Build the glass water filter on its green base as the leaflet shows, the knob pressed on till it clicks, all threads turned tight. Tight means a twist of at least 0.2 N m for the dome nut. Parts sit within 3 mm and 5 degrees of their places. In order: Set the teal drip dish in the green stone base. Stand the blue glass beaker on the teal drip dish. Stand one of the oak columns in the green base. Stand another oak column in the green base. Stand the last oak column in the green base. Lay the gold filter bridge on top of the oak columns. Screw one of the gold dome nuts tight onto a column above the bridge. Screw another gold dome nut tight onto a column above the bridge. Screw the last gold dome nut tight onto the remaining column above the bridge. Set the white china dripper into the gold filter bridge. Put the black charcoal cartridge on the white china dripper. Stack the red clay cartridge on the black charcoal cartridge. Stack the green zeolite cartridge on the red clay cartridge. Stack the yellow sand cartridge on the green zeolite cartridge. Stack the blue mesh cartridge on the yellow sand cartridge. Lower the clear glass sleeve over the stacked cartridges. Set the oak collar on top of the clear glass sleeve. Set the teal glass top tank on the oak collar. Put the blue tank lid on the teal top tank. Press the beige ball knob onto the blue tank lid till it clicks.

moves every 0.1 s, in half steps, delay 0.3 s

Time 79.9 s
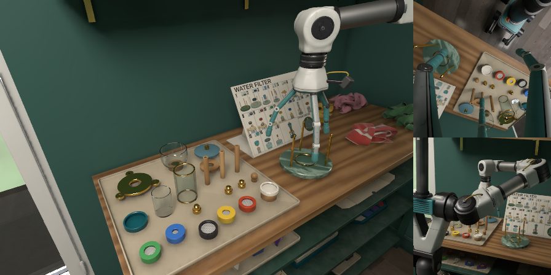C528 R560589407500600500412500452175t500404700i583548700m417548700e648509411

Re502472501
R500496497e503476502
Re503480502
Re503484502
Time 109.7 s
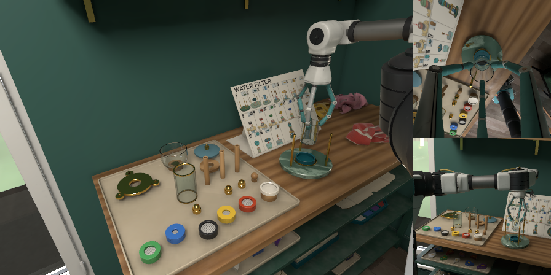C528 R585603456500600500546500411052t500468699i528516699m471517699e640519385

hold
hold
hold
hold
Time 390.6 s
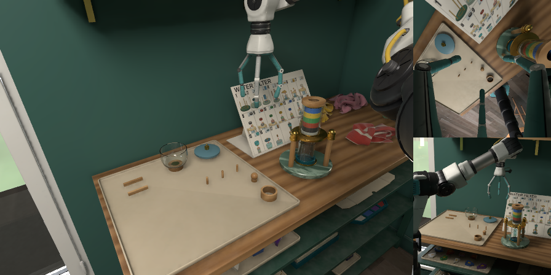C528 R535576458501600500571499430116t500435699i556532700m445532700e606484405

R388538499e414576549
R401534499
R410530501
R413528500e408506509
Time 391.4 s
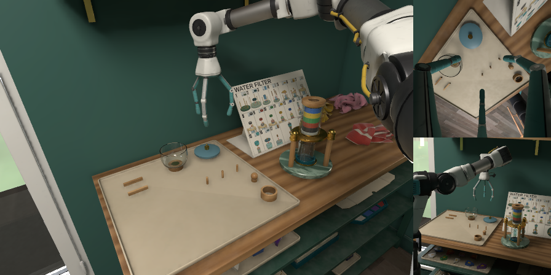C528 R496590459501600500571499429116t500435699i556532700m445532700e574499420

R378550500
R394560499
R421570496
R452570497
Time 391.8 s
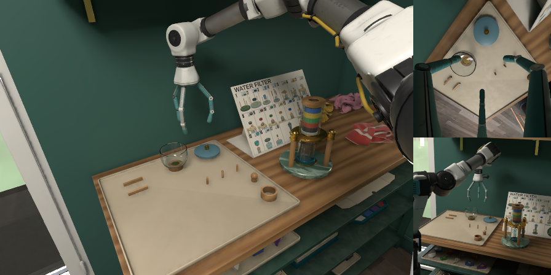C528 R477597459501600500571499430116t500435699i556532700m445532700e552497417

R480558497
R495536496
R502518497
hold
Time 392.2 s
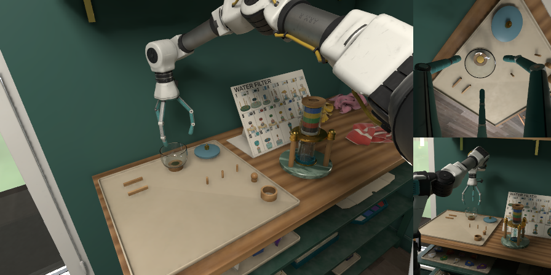C528 R461609459501600500571499430116t500435699i556532700m445532700e533505414

hold
hold
hold
hold
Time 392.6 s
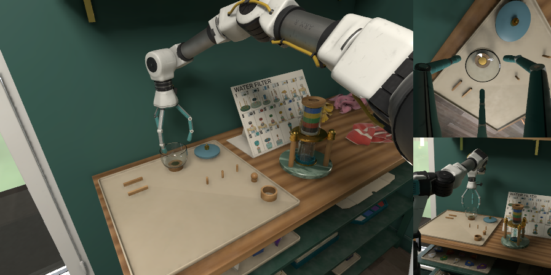C528 R459614460500600500571500430116t500435699i556532700m445532700e531508414

hold
R506494495
hold
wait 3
R504514495
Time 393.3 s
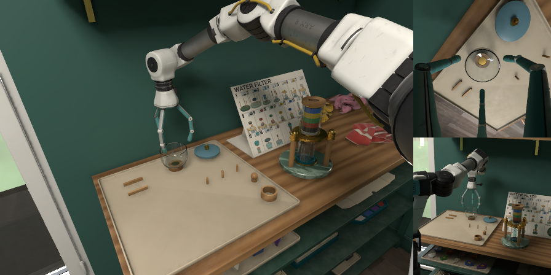C528 R460614459500600500571500430116t500435699i556532700m445532700e532508414

R504532495
R504548495
R502552497t500504500i498499500m502499500
R502546497t500506500i496498500m504498500e476528495
R502532497t500506500e474516491
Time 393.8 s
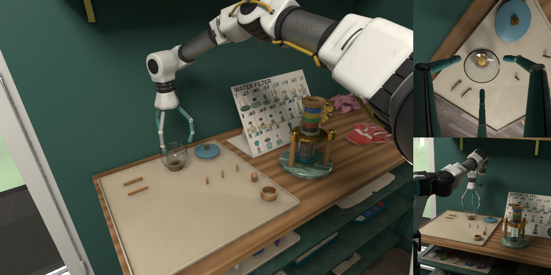C528 R460616459500600500571500430116t500435699i556532700m445532700e532509415

R502516497t500506500i496498500m504498500e477508491
Rt500506500i496497500m504497500
Rt500506500i496497500m504497500
Rt500500501i496497500m500499500
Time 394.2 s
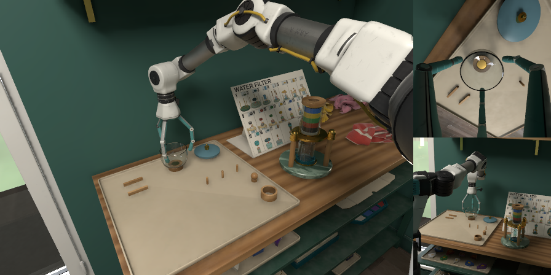C528 R460625459500600500571499430108t500441699i553531700m448530700e529512414

Rt500502500i499499500m502499500
Rt500508500i492495500m509495500
Rt500514499i485492499m516491499
R502494497t500516499i481489499m520488499
R505472496
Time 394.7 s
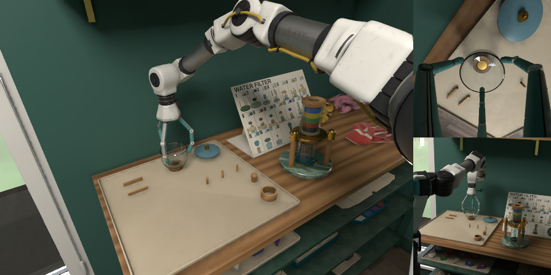C528 R460626459500600500571500430101t500445699i549528700m450529700e527512413

R511446496
R534420495
R562408494i482490498
R591412495
R608422493
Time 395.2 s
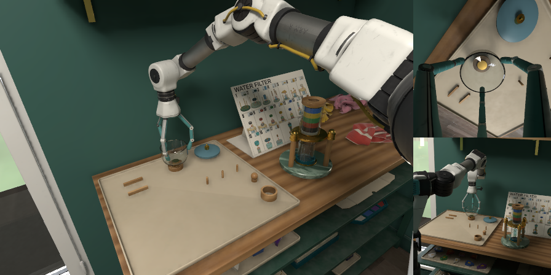C528 R461621459500600500571500430099t500446699i548528700m451529700e529509413

R618430493
R618434493
R618434493
R618434493
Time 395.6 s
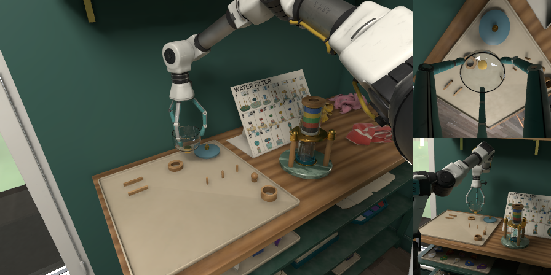C528 R476607459500600500571501430099t500446699i548528700m451529700e545497415

R618434493
R618432493e603468479
R618432493e594462470
R619432494e589460464
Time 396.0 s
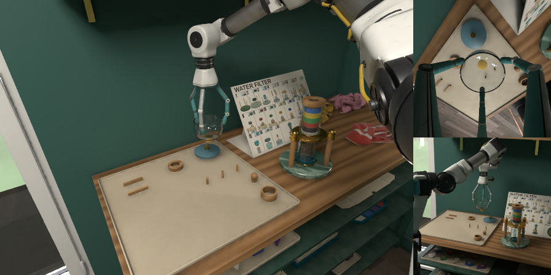C528 R497596459499600500571501430099t500446699i548528700m451529700e567489416

R619432494
R619434494
R619434494
R616434494
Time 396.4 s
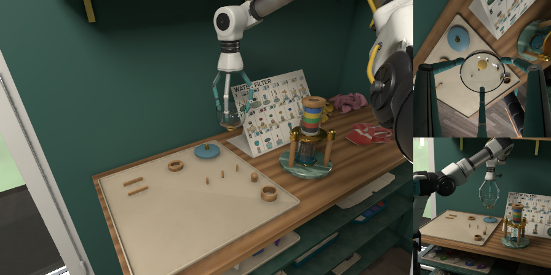C528 R517585458499600500571501430099t500446699i548528700m451529700e586482410

R616434494
R618434495
R619434494
R619434494
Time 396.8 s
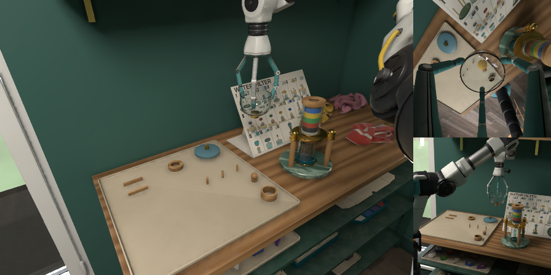C528 R538574457500600500571500430099t500446699i548528700m451529700e602475400

R616432494e574516458
R616434494e585544469
R611440495e589568481
R605452496e580574487
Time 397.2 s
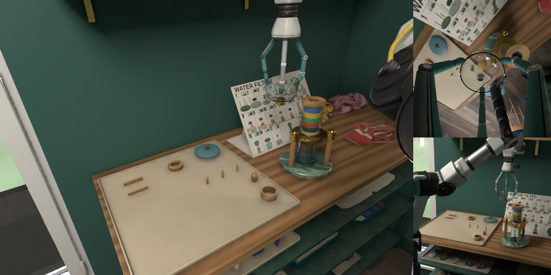C528 R559563457500600500571500430099t500446699i548528700m451529700e615470389

R585482496e558562493
R562512496
R535530496
R515534496
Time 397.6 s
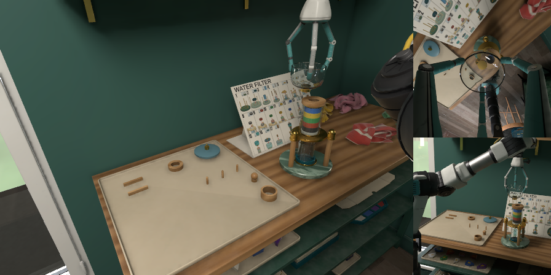C528 R579554456499600500571501429099t500446699i548528700m451529700e631479383

R502522497
R500512497
hold
hold
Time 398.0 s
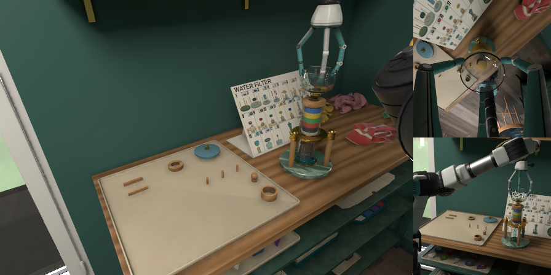C528 R585559456500600500571500429099t500446699i548528700m451529700e636485381

R497496498
hold
hold
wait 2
R494496498
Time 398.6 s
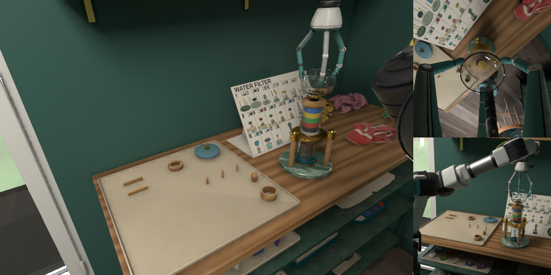C528 R585560456500600500571500429099t500446699i548528700m451529700e636485381

R494498498
R494498498
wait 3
R497498498
R497500498
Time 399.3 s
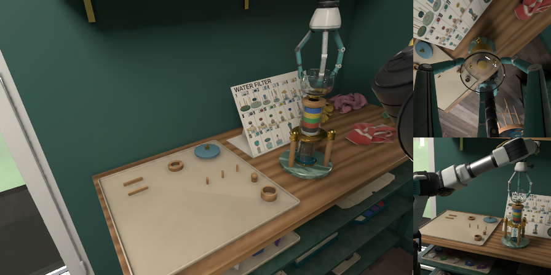C528 R585560456500600500571500429099t500446699i548528700m451529700e636485381

R497504498
R497506498
R497508498
R500508497
R500508497
R500508497
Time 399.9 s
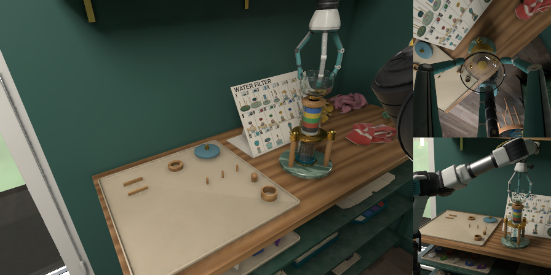C528 R584561456500600500571500430099t500446699i548528700m451529700e636485382

R497508498
R497508498
R497508498
R500506497
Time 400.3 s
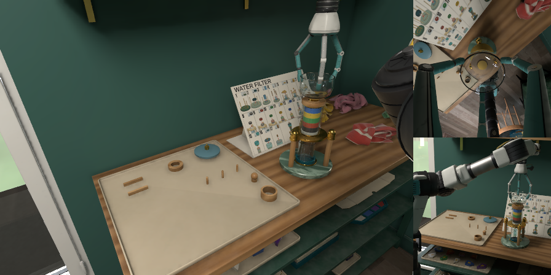C528 R585563456500600500571500430099t500446699i548528700m451529700e636486382

R500504497
hold
hold
hold
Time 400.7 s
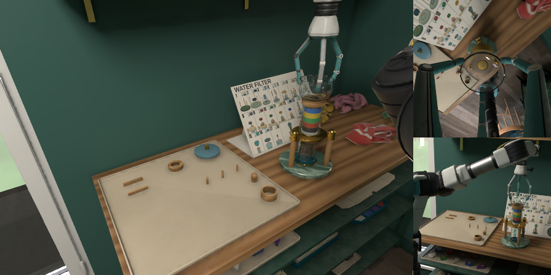C528 R584565456500600500571500430099t500446699i548528700m451529700e636487382

Rt500507500i491495500m510494500
Rt500501500i500500501m500500501
Rt500499500i501500500m499500500
Rt500498500i501501500m499501500
Rt500498500i501501500m499501500
Rt500497500i502501500m498501500
Rt500492500i506503500m494503500
Rt500493500i505502499m496502499
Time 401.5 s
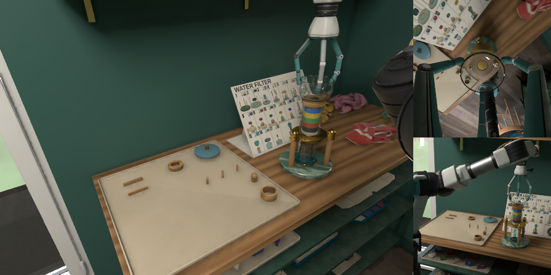C528 R584566456500600500571500429104t500444699i550529700m448530700e636487382

Rm498501499
hold
hold
hold
R500472497
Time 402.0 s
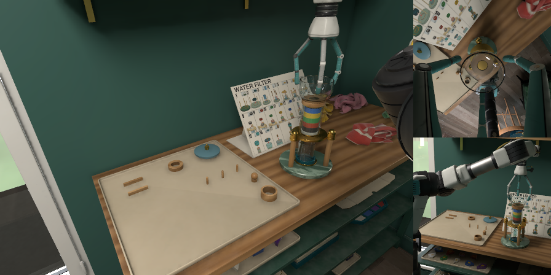C528 R584566456500600500571500429116t500436699i555532699m445532699e637487382

R498446496t500503500i497498500m503498500
R490418493t500509500i492495500m508495500
R478408486t500512500i489494500m511493500e482480504
R454420471t500512500i489494500m511493500e486498515
R433442460t500512500i489494500m511494500e487508520
R414472451t500512500i489494500m511494500
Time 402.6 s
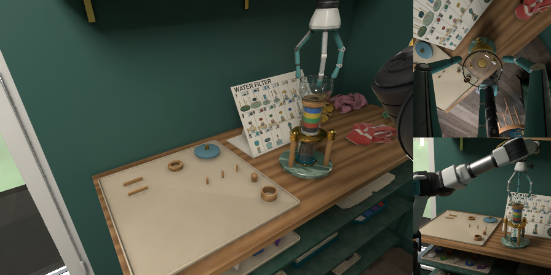C528 R584558456500600500571500429108t500440699i552530699m448530699e636484381

R407494451t500512500i490494500m510494500
R402512457t500512500i490494500m510494500
R399524468t500512500i490494500m510494500
R402538485t500512500i490494500m510494500
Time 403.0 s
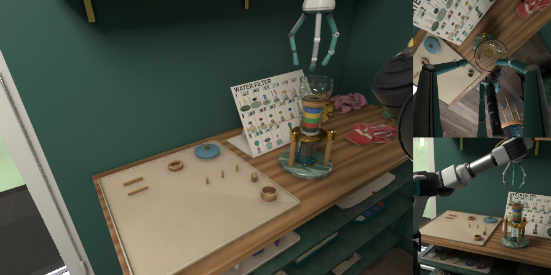C528 R574547450500600500571500430076t500456699i538522699m462522699e634483382

R406548500t500510500i490495500m510495500
R414558516t500504499i495497499m505497499
R421564526t500501500i499500500m501500500
R428568534t500501500i499499500m501499500
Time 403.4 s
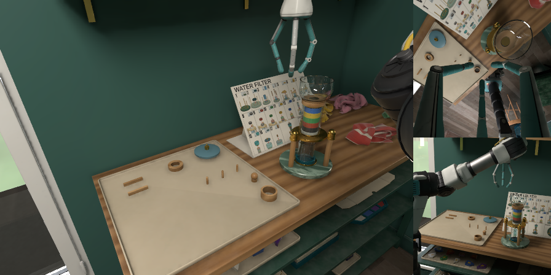C528 R557551445501600500571500430046t500472699i526515699m474515699e627482388

R431570539t500507499i493496499m507496499
R433572540t500501500i499499500m501500500
R433572540t500503499i497498499m503498499
R435572541t500497501i503501501m497501501
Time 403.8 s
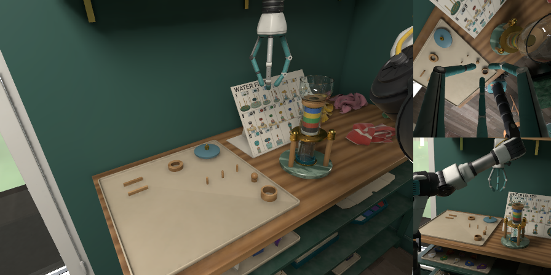C528 R543562449501600500571499429036t500476699i521512699m479512699e617485399

R433570540
R436570540i502501501m498501501
R436572540e439582549
R436572540
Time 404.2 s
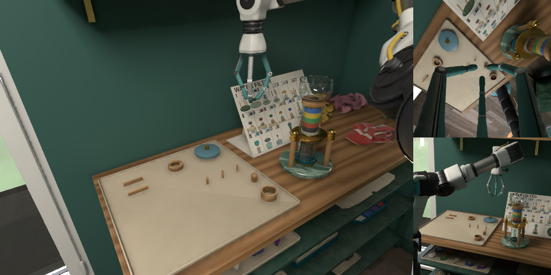C528 R531575457501600499571499430028t500480699i518510698m482510698e606493409

R435572541
R435570541
R435570541
R439572542e420676518
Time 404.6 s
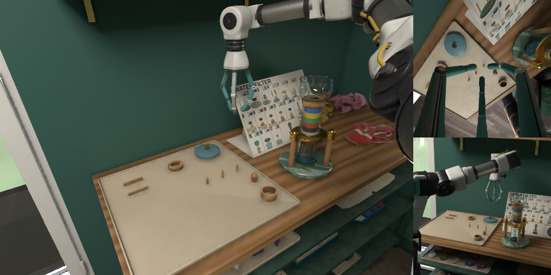C528 R519589464501600499571499430032t500478699i519511699m481511699e595506418

R440574540e408664504
R437570538
R434568536
R437564535
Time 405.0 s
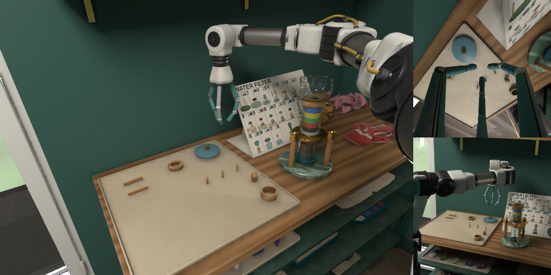C528 R507602473500600499571499430032t500478699i519511699m481511699e583531424

R442560532
R460550520
R480538510
R495522504
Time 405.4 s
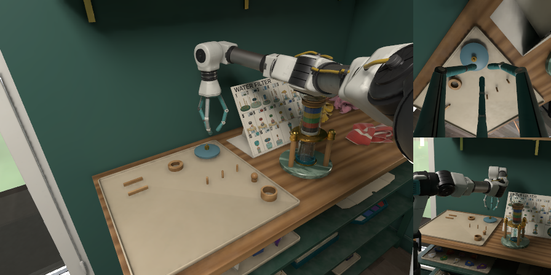C528 R496615480500600498571499429032t500478699i519511699m481511699e565549422

hold
hold
hold
hold
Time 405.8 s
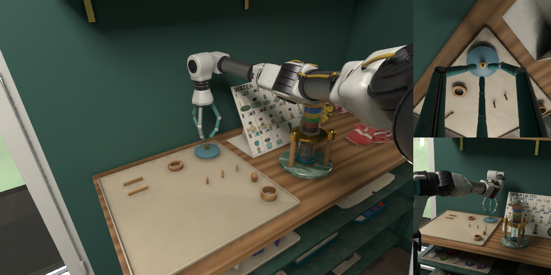C528 R490623483500600499571499430032t500478699i519511699m481511699e556552421

hold
R504512495
R506528495
R506544495
R505546496t500503500i498499500m502499500
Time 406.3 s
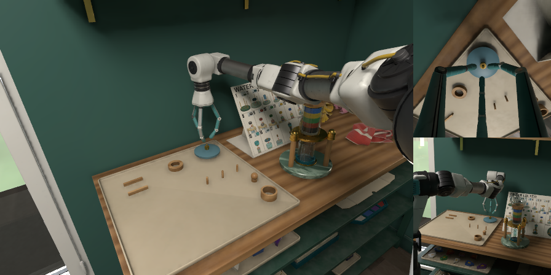C528 R490624483500600500571500430032t500478699i519511699m481511699e556553421

R504540495t500505500i496498500m504498500
R502528494
Rt500505500i496498500m504498500
R502504497t500505500i496498500m504498500
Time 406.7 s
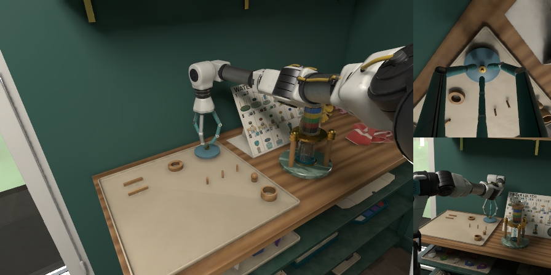C528 R491632483500600500571500430030t500479699i519510699m481510699e556555420

R502498497t500505500i496498500m504498500
Rt500505500i496498500m504498500
Rt500503499i496498499m504498499
Rt500508497i489494496m510494496
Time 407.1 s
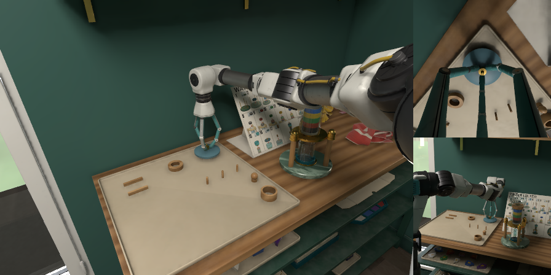C528 R491635483500600500571500430018t500486700i514508699m486508699e556556420

Rt500512495i483490493m517490493
R504492495t500513495i483490493m517490493
R505470494i483490493m517490493
R512442491
R525410483t500511496
R541392471
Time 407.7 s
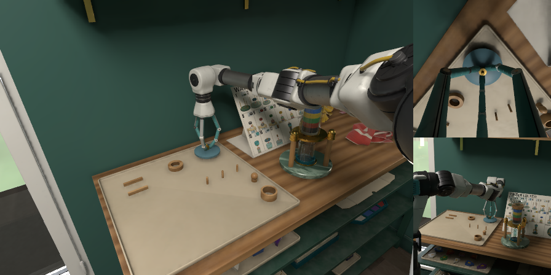C528 R491635483500600500571500430015t500488699i512507699m487507699e555556420

R560388460
R574392450
R579398447
R575402446e601344498
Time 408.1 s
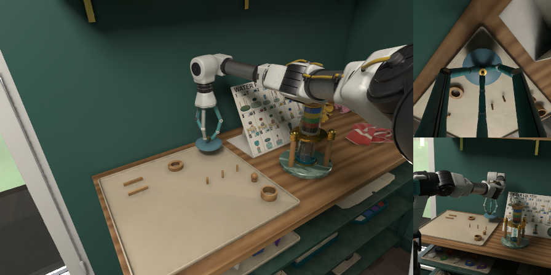C528 R494622481500600500571500430015t500488699i512507699m488508699e563552422

R574402443e584314485
R577400443e575322469
R581398441
R584400443
